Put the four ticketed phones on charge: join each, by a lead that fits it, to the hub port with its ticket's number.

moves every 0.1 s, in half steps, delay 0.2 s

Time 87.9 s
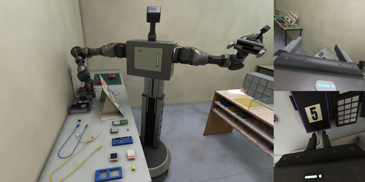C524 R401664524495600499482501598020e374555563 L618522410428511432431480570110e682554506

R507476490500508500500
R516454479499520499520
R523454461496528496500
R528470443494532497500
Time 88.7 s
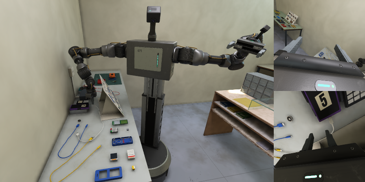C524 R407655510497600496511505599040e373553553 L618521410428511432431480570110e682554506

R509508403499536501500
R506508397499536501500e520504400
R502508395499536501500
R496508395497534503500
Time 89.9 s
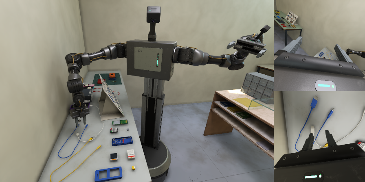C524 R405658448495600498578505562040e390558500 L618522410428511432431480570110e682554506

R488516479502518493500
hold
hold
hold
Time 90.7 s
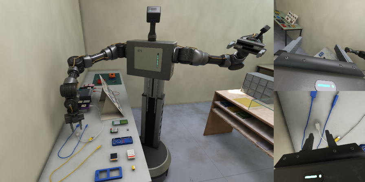C524 R402662440501600500588499547040e396563493 L618522410428511432431480570110e682554506

R491540508499498501500
R494536506
R499528501
R500518500
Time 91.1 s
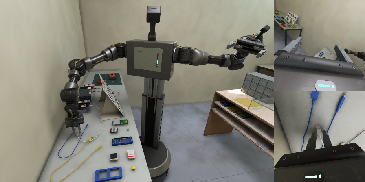C524 R400671442500600500588500548023e397567493 L618522410428511432431480570110e682554506

R500510500
hold
hold
R500500500500500500477
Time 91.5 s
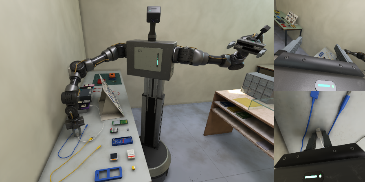C524 R400674442500600500588500548023e398570493 L618522410428511432431480570110e682554506

hold
hold
hold
hold
hold
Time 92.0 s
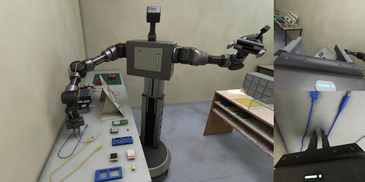C524 R400674442500600500588500548015e398570493 L618522410428511432431480570110e682554506

R501468504497496500500
R503434511496488499500
R505410526493482496500e447436549
R508406543490476493500e439434570
R510406557487474490500e438440588
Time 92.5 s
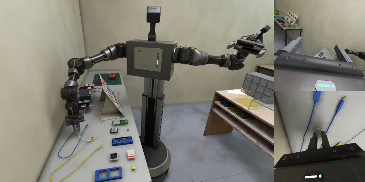C524 R400665443500600498585501553015e394566496 L618522410427511432431480570110e682554506

R512416564488472487500e444448598
R511422572488470487500
R513430582489470486500
R511440589492470486500
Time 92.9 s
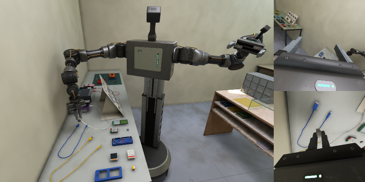C524 R403646456508599489573502569015e382553513 L618522410427511432431480570110e682554506

R508452598493470487500
R508462603493472487500
R507470608495474489500
R504478610496474490500
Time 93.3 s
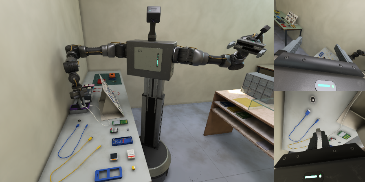C524 R405634475520597485556501583015e374547537 L618522410427511432431480570110e682554506

R504488610499476493500
R501496610500478494500
R499502609501478496500
R497508612501480499500
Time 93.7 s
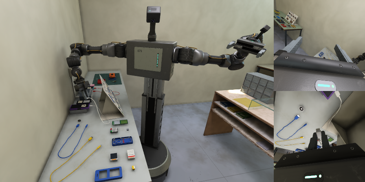C524 R405630498528595487541501591015e373546562 L618521410427511432431480570110e682554506

R495512610501482499500
R492516610501482501500
R492520607501482504500e537504584
R491524609503484506500e544508583
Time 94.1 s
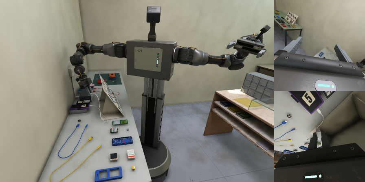C524 R404632522531595492527500596015e378546583 L618521410427511432431480570110e682554506

R491528606501484507500e544502580
R488530606500484508500e547496577
R487532607501484510500e551496573
R485534603501486513500
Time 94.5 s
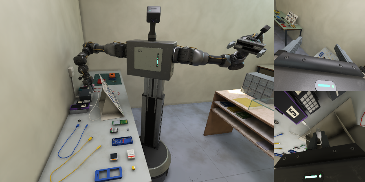C524 R402637545528596496514500599015e387547601 L618521410427511432431480570110e682554506

R484536602501486513500
R481538601500484514500
R480542600500484517500e558498558
R478544596500484517500e560506553 Le500500497
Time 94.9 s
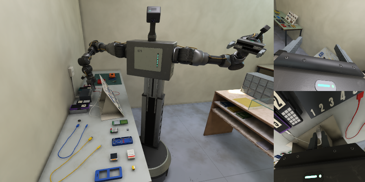C524 R398646570519598499502501600015e401545619 L618522410427511432431480570110e682554506

R477548594500484517500e561508549
R477548583498484518500e554512539 Le500498500
R478548569500484517500e545520529
R484542544501486513500
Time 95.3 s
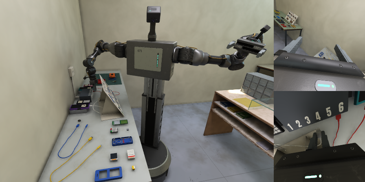C524 R394655588508600500492501600015e411546628 L618522410427511432431480570110e682555506

R490536524500490508500
R493520510500494503500
R497506503
hold
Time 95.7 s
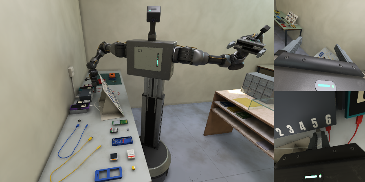C524 R391664597500600500483500598015e417550632 L618521410428511432431480570110e682554506

hold
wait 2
R499500499
R496500496499498501500
R493500496
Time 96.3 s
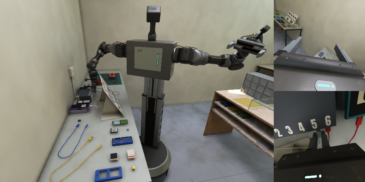C524 R391664597500600500482500598015e417550632 L618521410428511432431480570110e682554506

R492500497
R490500498
R490500498
R490498498
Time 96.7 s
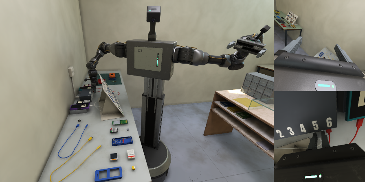C524 R390664596500600499481501598015e416550631 L618521410428511432431480570110e682554506

R489498497501500501500
R486498497
R485498495
R482498495
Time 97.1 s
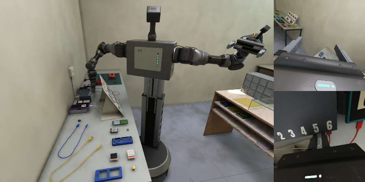C524 R388664596500600500481500598015e415551630 L618521410427511432431480570110e682554506

R479498495
R479498495
R477498494
R475498494
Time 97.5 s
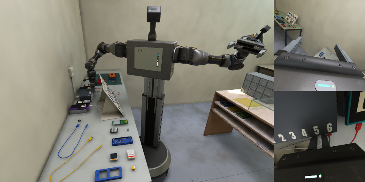C524 R387664596501600500481500598015e413551629 L619522410427510432431480570110e682554506

hold
R496500499500500503500
hold
hold
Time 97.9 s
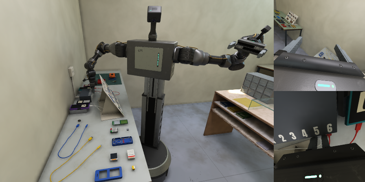C524 R387664596502600500481500598015e412551628 L619522410427510432432480570110e682554506

hold
hold
hold
R497498497499500504500
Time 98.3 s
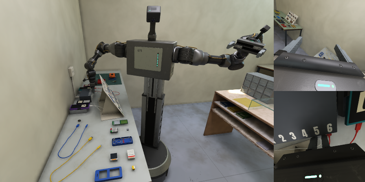C524 R387664596502600501481500598015e413550629 L618522410428511432431480570110e682554506

R500498497
R503498497
hold
hold
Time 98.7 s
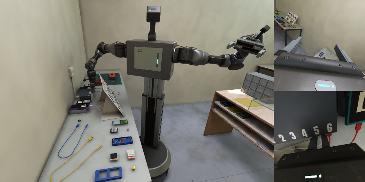C524 R387664596500600500481500598015e414550630 L618521410428511432431480570110e682554506

hold
R503498497499500501510
R501498499499500501509
hold
hold
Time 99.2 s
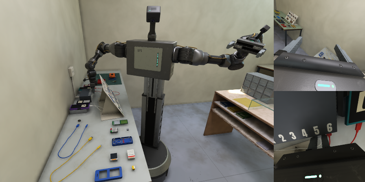C524 R387664596499600500482500598016e414550630 L618521410428511432431480570110e682554506

R500500500
hold
hold
hold
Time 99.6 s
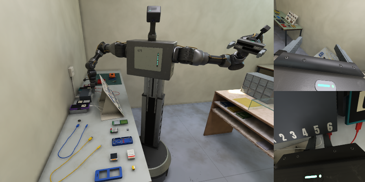C524 R387664595499600500482500598024e414550630 L618522410428511432431480570110e682554506

hold
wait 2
R507476487502508493500
R518452469503516489516
R531450443502524484500e471484478
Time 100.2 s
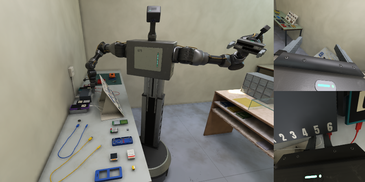C524 R387664595499600500482500598024e415550630 L618522410428511432431480570110e682554506

R541460419502528482500e464500474
R544472405500530483500e451506461
R541484399499530484500e446512452
R537490397499530487500
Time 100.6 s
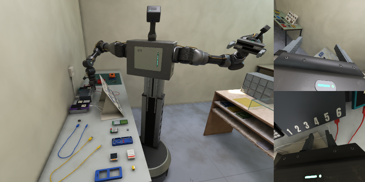C524 R393654584509600500498500600040e409547626 L619522410428511432431480570110e682554506

R533492396499530490500
R532496394497530491500
R527498393496530493500e438498421
R523498394497530494500e435488407
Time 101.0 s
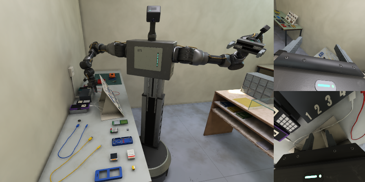C524 R401652563518598497520500598040e397549615 L618521410428511432431480570110e682554506

R523500392497532494500e438490398
R520502391499532496500
R518502391497532497500
R513500390497534500500
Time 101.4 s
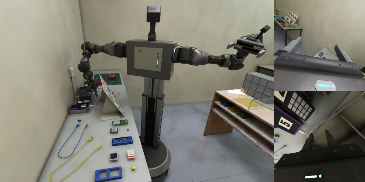C524 R407651540520597491541500591040e383548595 L618521410428511432431480570110e682554506

R510502393499534501500
R508502393500534500500
R505504393501536501500
R503504397503538503500
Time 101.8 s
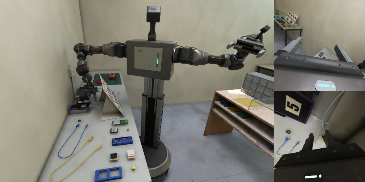C524 R411652514518597485564500577040e374550567 L618521410428511432431480570110e682554506

R499504401503538503500
R496504409504536504500e503502397
R496506415507536504500e508502398
R496506421507536504500e515502403
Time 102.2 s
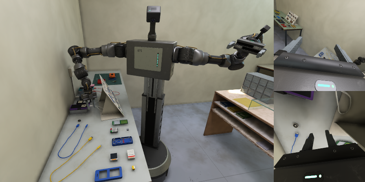C524 R411653494512598483581500559040e373552550 L618522410428511432431480570110e682554506

R494508425508536503500e517504411
R491510433510536504500e521504416
R491512439511534503500e526508420
R491512445511534503500e527506427
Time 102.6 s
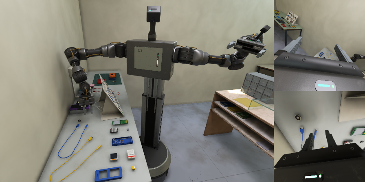C524 R410654477505599486593500536040e376553529 L618522410428511432431480570110e682554506

R491516450513534502500
R492522457513534502500
R494526467511532500500
R496518484506520500500
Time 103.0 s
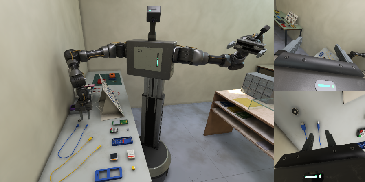C524 R408657464501600494599500510040e382554513 L618522410428511432431480570110e682554506

hold
hold
hold
hold
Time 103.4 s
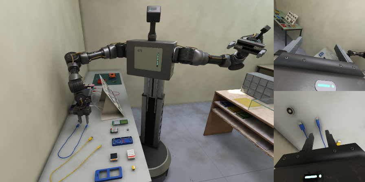C524 R407661460500600499600500495040e386557506 L618522410428511432431480570110e682554506

hold
R501520510501500501482
R501538521
R501546527501500499500
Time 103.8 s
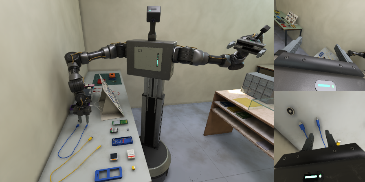C524 R407661460500600499600500495040e386557506 L618522410428511432431480570110e682554506

R501542524501500499500
R501538516
R500530506
R500518500e506506492
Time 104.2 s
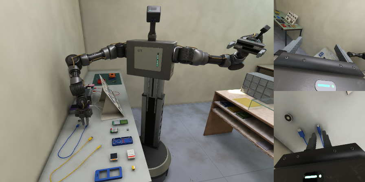C524 R408670465500600500600500495022e386563508 L618521410428511432431480570110e682554506

R501510499
R500504500
hold
hold
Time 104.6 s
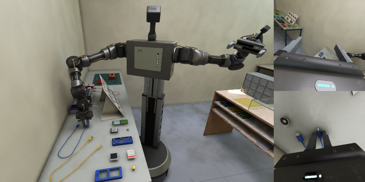C524 R408674465500600500600500495022e387565507 L618522410428511432431480570110e682554506

R500502500500500500478
hold
hold
hold
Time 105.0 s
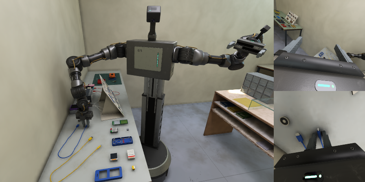C524 R408674465500600500600500495014e387565507 L618522410428511432431480570110e682554506

hold
hold
R504474507499488499500
R510446516496476499500
R517436523493470498500
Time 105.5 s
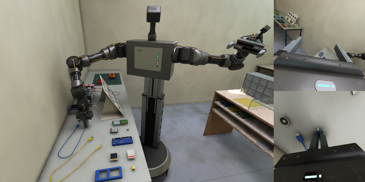C524 R408674465500600500600500496008e387565507 L618522410428511432431480570110e682554506

R522444534493466496500
R525452540493464493500
R526458544494464491500
R525462546494464491500
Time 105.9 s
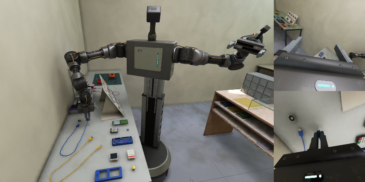C524 R412661471503600495598498519008e382558514 L618522410427511432431480570110e682554506

R523466550496464493500e482476548
R520468553497464491500e485474545
R516472557499462493500e486482549
R513476560500462494500e488490551
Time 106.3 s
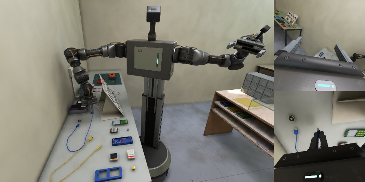C524 R417653482510599493589494545008e377552525 L618521410427511432431480570110e682554506

R509480561499464496500e491490551
R502484565500464497500
R497488566501462499500
R494494569500462500500
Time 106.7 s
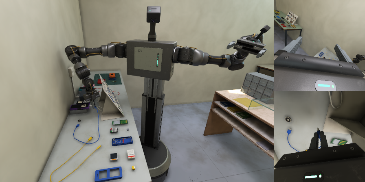C524 R419648494515599495573492568008e374549536 L618522410427511432431480570110e682555506

R492498569500462500500
R486502572500462503500
R482506570500464506500
R479510570500464506500
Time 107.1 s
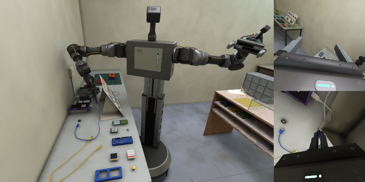C524 R418647509516599500551492586008e373548549 L618522410427511432431480570110e682555506

R476514567500464506500
R473520567498464507500
R470524567497464508500
R469526566497464508500
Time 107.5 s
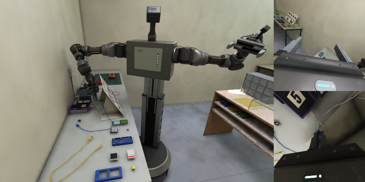C524 R413650524511599503526494596008e374549562 L618522410427511432431480570110e682555506

R468532564496464510500
R468538559494464508500
R469540549494466508500
R475540535496472507500
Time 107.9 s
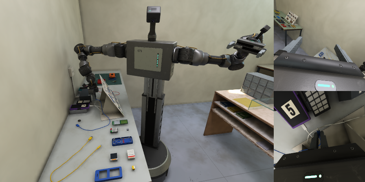C524 R406656538504600502500498600008e377550577 L618521410427511432431480570110e682555506

R481534521497480506500
R491520508
R497506500500496500500
hold
